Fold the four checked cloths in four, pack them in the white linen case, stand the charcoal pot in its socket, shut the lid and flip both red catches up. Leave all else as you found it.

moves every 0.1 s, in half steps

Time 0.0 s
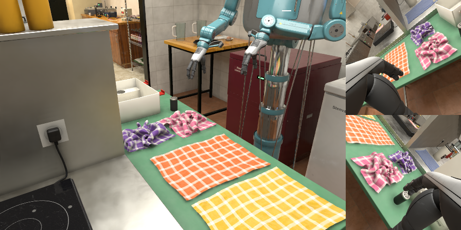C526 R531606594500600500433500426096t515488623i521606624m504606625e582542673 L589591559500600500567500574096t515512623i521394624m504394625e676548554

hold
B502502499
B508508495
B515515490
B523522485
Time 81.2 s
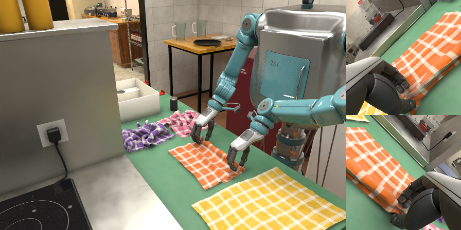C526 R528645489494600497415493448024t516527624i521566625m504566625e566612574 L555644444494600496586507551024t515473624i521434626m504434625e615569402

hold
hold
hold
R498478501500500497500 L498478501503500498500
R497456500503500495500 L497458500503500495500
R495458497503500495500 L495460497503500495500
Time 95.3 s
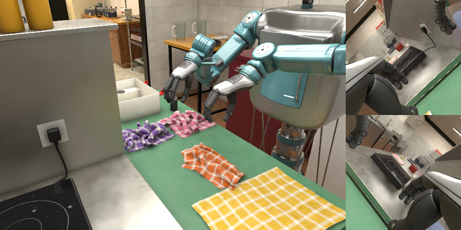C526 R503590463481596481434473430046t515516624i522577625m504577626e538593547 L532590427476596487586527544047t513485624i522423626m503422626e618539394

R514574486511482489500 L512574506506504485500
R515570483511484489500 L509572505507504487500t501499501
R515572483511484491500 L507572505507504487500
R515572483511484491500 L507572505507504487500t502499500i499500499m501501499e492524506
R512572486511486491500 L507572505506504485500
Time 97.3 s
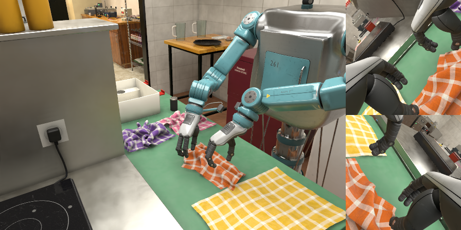C526 R512636454500600500443500418035t515522624i521572625m504572625e545598544 L537629430500600500592500539045t515484624i521423625m504423625e614555397

R500530500t500499500i501500500m501500500
R500530500498502501500t500496501m500501501
R500532500
R502528499
R500518500
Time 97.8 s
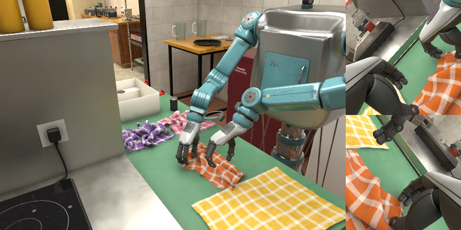C526 R512644454500600500440500420035t515522624i522572625m504572626e547600544 L536629430500600500592500539045t515484624i521423625m504423625e614555397

hold
hold
hold
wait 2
R500504500
R500506500
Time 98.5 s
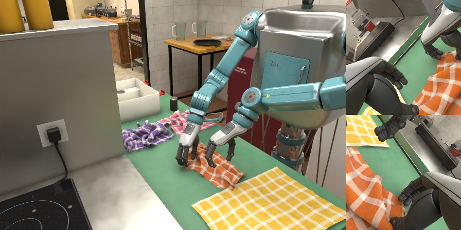C526 R512645454500600500440500420035t515522624i522572625m504572626e548601544 L537629430500600500592500539045t515484624i521423625m504423625e614555397

R502506499
R500506500
R500508500
R500508500
hold
hold
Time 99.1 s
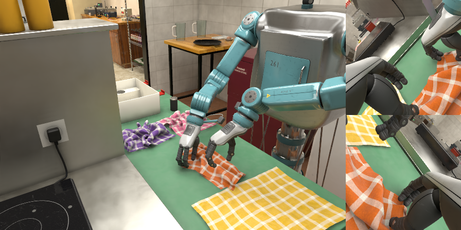C526 R512646454500600499440499420036t515521624i522572625m504572626e548601543 L537628430500600500592500539045t515484624i521423625m504423625e614555397

hold
Rt500505500i499496500m500494499
Rm500494500
Ri500496500
Rt500505500i500496500m500495500
R500506503i500496500m500495500
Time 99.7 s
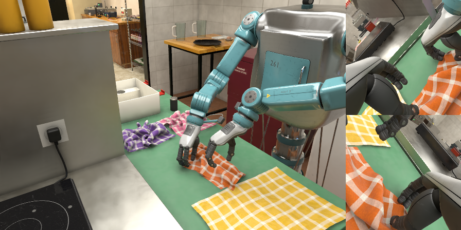C526 R512646454500600500440500420026t515525624i521567625m504565625e548601543 L537629430500600500592500539045t515484624i521423625m504423625e614555397

Rt500504500i500496500m500495500
Rt500505500i500496500m500495500
Ri500496500m500495500
Rt500505500i500496500m500495500
Rt500505500i500496500m500495500
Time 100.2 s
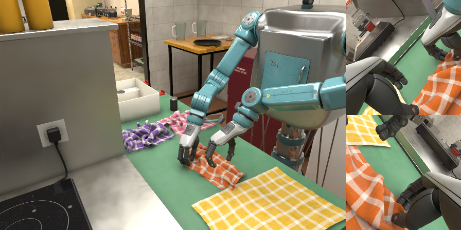C526 R512646454500600499440500420014t515530624i521560625m504557625e548601544 L537628430500600500592500539045t515484624i521423625m504423625e614555397

Rt501505500i500496500m500495500
Rt501505500i500496500m500494500
Rt500505500i500495500m500494500
Rt500506500i500495500m500494500
Rt500506500i500495500
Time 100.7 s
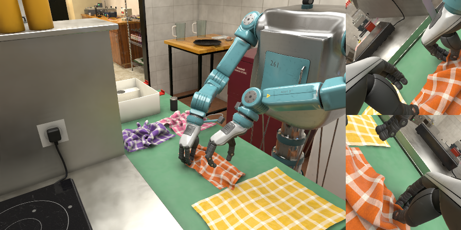C526 R512646454500600499440499420002t515535625i521554626m504550626e548601544 L537628430500600500592500539045t515484624i521423625m504423625e614555397

Ri500495499
Rt500502499i500494499
Rt500508498i500497499m501497498
R500506503t501514496i499494498m501495497
Rt502520494i499491496m501493497
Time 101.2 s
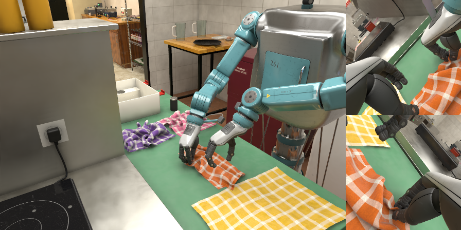C526 R512646454500600499440499420000t515535626i521550625m504549626e548601544 L537629430500600500592500539045t515484624i521423625m504423625e614555397

Rt502522492i499490495m501492496
R501508502t502522492
Rt502523492
hold
hold
R501506502
hold
hold
hold
R501508502
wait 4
R501506502
hold
hold
hold
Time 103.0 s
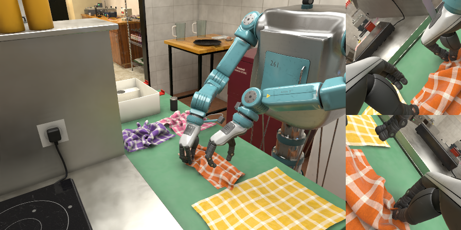C526 R512646454500600499440499420000t515535626i521549625m505548626e548601544 L537629430500600500592500539045t515484624i521423625m504423625e614555397

R502490503
R504482505
R502474506502502499500
R504470505
R504468505
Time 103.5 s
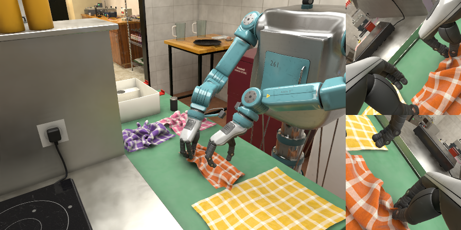C526 R513640455501600500440500420000t515536626i521549625m505548626e547600544 L537628430500600500592500539045t515484624i521423625m504423625e614555397

R504472505501500502500
R501482502
hold
R500500500
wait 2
R504476505498500501500
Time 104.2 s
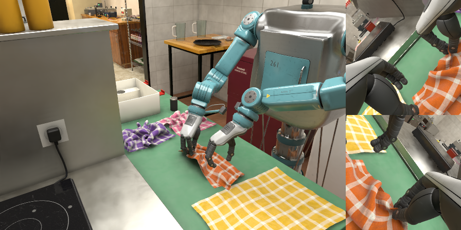C526 R513637456500600501440500420000t515536626i521549625m505548626e546600545 L537629430500600500592500539045t515484624i521423625m504423625e614555397

R509452511497500502500
R512442516497502502500
R514446517496502501500
R514454517496502501500
R518464519497502502500
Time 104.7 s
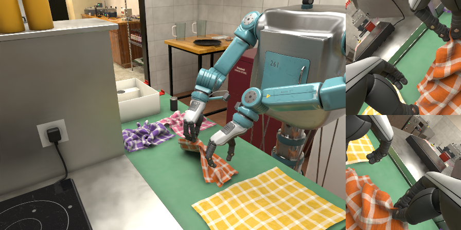C526 R516624460498600497439496421000t515536626i521549625m505548626e545600548 L536629430500600500592500539045t515484624i521423625m504423625e614555397

R519474521497502502500
R520484522497502502500
R523492525497504502500
R525498526497504502500
R531502529497504502500
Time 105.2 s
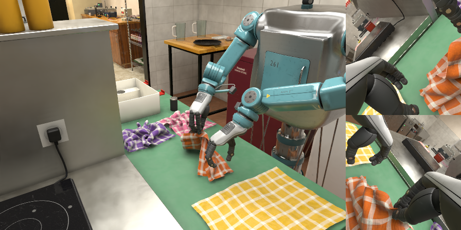C526 R522620466495600494437492423000t515536626i521549625m505548626e547603554 L536629430500600500592500539045t515484624i521423625m504423625e614555397

R532504534497506502500
R534506534497506502500
R536506536497504502500
R537506537497504502500e517512538
R536508536498504501500e518510536
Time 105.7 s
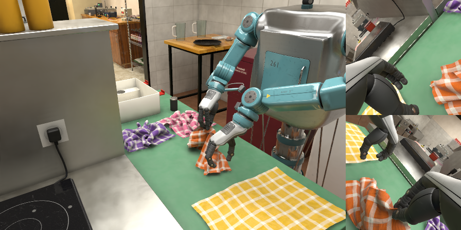C526 R531621475492599491433488426000t515536626i521549625m505548626e553607564 L537629430500600500592500539045t515484624i521423625m504423625e614555397

R534508534498506501500e522510534
R533508532500506503500
R532512531
R529514530500504500500
R529516530500504500500
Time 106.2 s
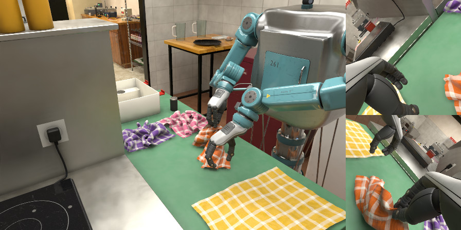C526 R540624483490599490430486429000t515536626i521549625m505548626e558609572 L536629430500600500592500539045t515484624i521423625m504423625e614555397

R531518529500504500500
R531522529500504500500
R529524530502506499500
R528526529
R528526529500504500500
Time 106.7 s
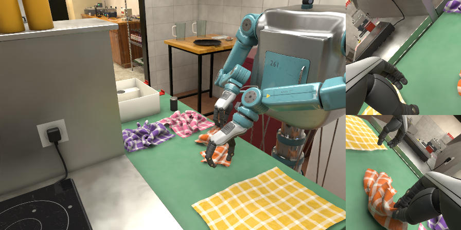C526 R547629491490599491428487432000t515536626i521549625m505548626e566611581 L537629430500600500592500539045t515484624i521423625m504423625e614555397

R527528527500504500500
R527528525500504500500
R517518515
hold
hold
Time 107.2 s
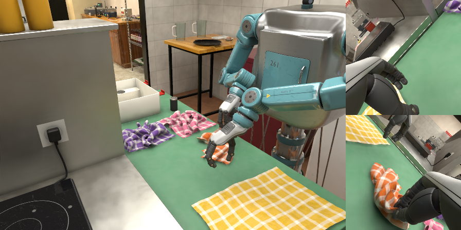C526 R552635496490599491426486434000t515536626i521549625m505548626e571610588 L537629430500600500592500539045t515484624i521423625m504423625e614555397

R500500500
hold
L499500508499508498500t500495500i500504500m500504500
L497500522499518498500
L495500532500526500500t500495500i500504500m500504500
L494500538500530500500t500496500i500504500m500504500
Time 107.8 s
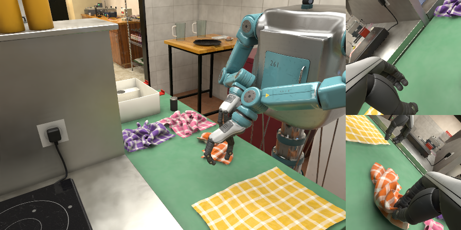C526 R552635496490599491426487434000t515536626i521549625m505548626e571610588 L536629434500600499596500529037t515479624i521427625m504427625e613555398

L494500538500532500500t500496500i500504500m500504500
L496500537502532499500t500496500i500504500m500504500
L496502537502530499500t500496500i500504500m500504500
L496502537500530500500t500496500i500504500m500504500e486490508
L496502537501530502500t500496500i500504500m500504500e485490510
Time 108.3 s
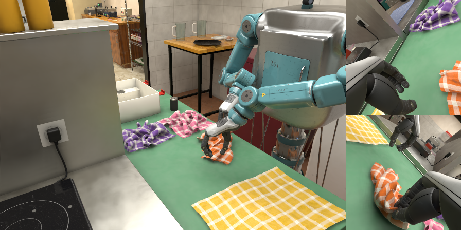C526 R552635496490599491426487434000t515536626i521549625m505548626e571610588 L535629444501600499600499501025t515473624i521433625m504434625e611554399

L496502537501530502500t500496500i500504500m500504500e485490510
L496502537500530500500t500496500i500504500m500504500
L494502538500530500500t500496500i500504500m500504500
L496502537502530499500t500495500i500504500m500504500
L497502538502530499500t500495500i500504500m500504500
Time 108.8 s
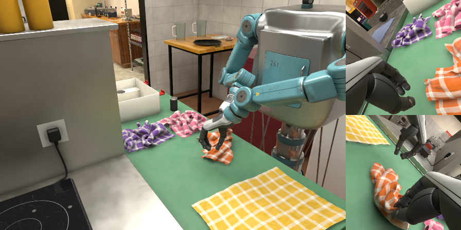C526 R552635496490599491426487434000t515536626i521549625m505548626e571610588 L533630454500600500596500473013t516467625i521439625m504440625e606551402

L497502538500528500500t499495500i500504500m500504500
L495504542500528500500t500497499i500502500m500501500
L493506543500526500500t501490497i500506498m500503499
L494510548500524500500t500498500i500501500m500501500
L496514549500522500500t500495498i500503499m500502499
